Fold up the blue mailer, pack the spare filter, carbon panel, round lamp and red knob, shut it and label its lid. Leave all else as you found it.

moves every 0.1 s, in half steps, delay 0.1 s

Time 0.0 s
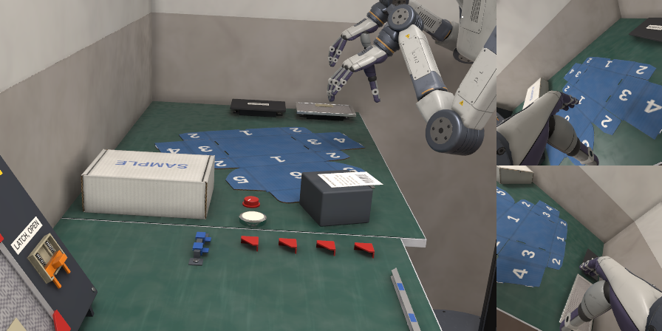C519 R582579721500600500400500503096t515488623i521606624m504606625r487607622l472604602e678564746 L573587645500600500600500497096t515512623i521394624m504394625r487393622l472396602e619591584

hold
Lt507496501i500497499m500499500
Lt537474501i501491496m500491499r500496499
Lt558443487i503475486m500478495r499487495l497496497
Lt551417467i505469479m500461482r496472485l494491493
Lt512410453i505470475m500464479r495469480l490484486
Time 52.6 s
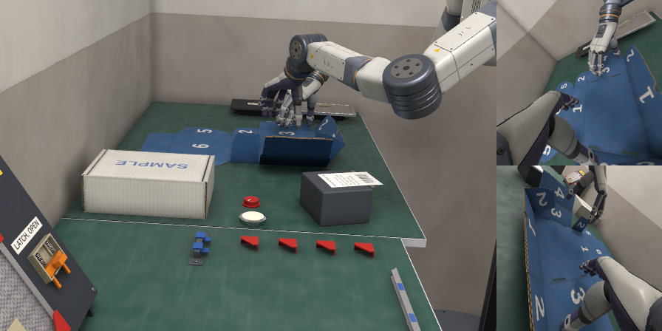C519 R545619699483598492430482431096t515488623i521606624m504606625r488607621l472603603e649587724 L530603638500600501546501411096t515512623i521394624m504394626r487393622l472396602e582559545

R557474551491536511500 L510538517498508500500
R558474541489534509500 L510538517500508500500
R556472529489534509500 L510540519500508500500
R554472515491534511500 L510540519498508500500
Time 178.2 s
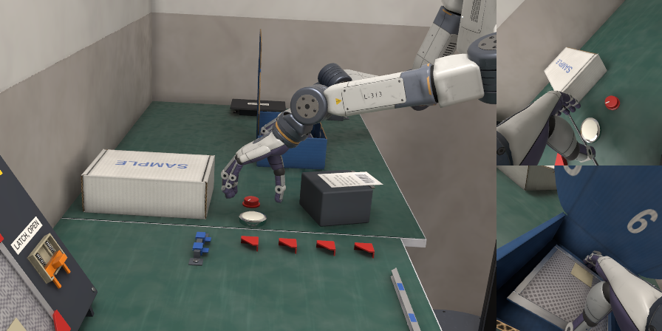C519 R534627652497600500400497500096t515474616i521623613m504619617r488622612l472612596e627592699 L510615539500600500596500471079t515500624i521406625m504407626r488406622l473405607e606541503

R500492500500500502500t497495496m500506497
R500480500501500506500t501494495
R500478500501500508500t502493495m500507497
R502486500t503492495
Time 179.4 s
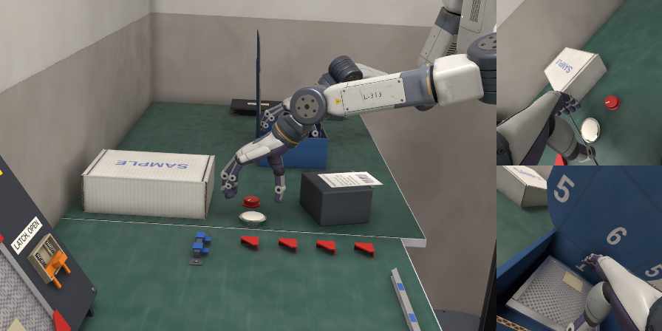C519 R534612652476597500403476500096t514474615i521622613m504621616r487621612l472615594e633593703 L510615539500600500596500471079t515500624i521406625m504407626r488406622l473405607e606541503

R509424539498520512500t501496498
R511464575494540499500t500497497m500501499
R508490600491554491500t500498498m500501500
R501502609491560489500l500500501e508504485
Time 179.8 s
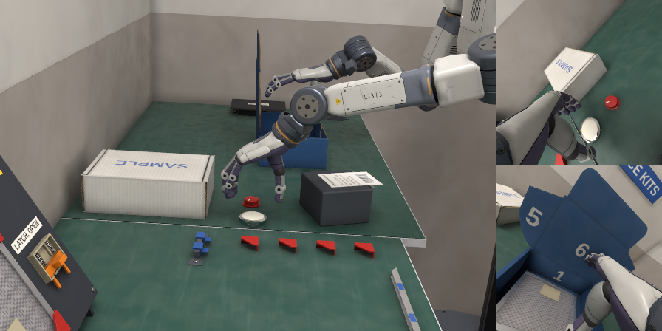C519 R536599662469595503407469519096t515470613i521624612m504624613r488625610l471620589e636594702 L510615539500600500596500471079t515500624i521406625m504407626r488406622l473405607e606541503

R492506616491562489500e491500491
R484510615491560489500l500501500e471492514
R476512612491558489500e460488515
R470510613491556489500e454488506
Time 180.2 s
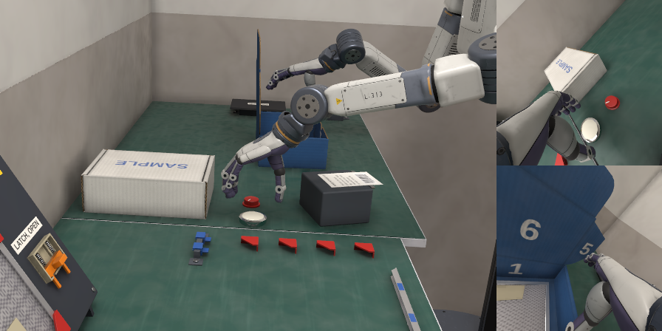C519 R535600685478597507422479559096t515470612i521624612m504624614r488625610l471620589e631593703 L510615539500600500596500471079t515500624i521406625m504407626r488406622l473405607e606541503

R467512611493554491500e451488496
R463512609493552491500l500501499e447484497
R461514608493548491500
R459514608493546493500
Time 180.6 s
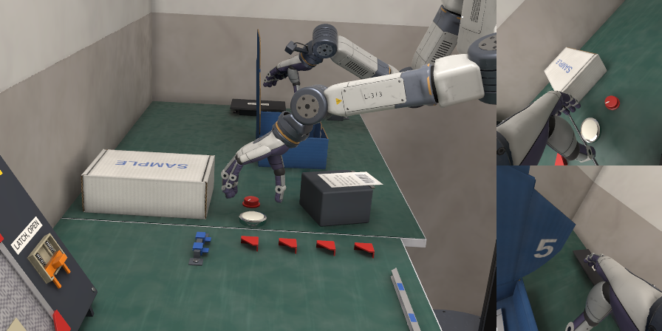C519 R528602708488599506448488585096t515470612i521624612m504624614r488625610l471620590e620589702 L510614539500600500596500471079t515500624i521406625m504407626r488406622l473405607e606541503

R459516608493544493500
R461516608493542493500
R465516609495540493500
R467518611495540493500
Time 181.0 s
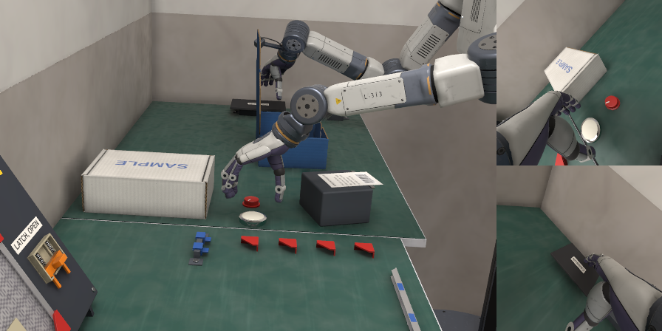C519 R520606731495600503477496597096t515470612i521624612m504624614r488625610l471620589e607582704 L510615539500600500596500471079t515500624i521406625m504407626r488406622l473405607e606541503

R471520610495538495500
R477518604496532497500
R488512566498520498500
hold
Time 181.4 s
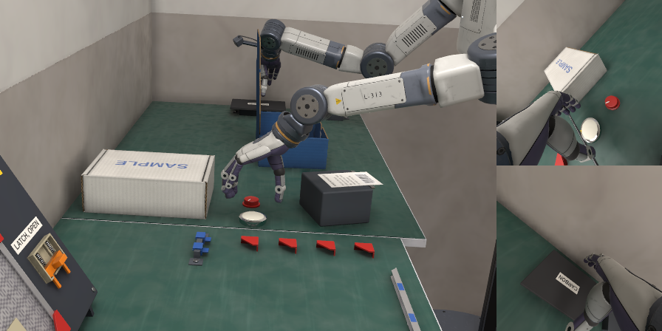C519 R515610753500600499502501600096t515470612i521624612m504624614r488625610l471621589e596572709 L510615539500600500596500471079t515500624i521406625m504407626r488406622l473405607e606541503

R500498502
hold
R500500500
R496516500
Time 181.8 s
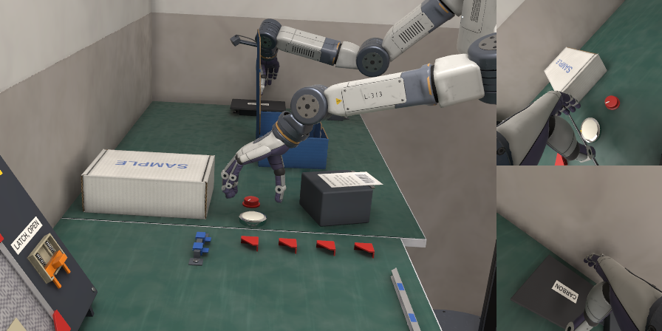C519 R515610754500600500503500600096t515470612i521624612m504624614r488625610l471621589e596572709 L510615539500600500596500471079t515500624i521406625m504407626r488406622l473405607e606541503

R492538497
R489552495
R494552497
R498540500
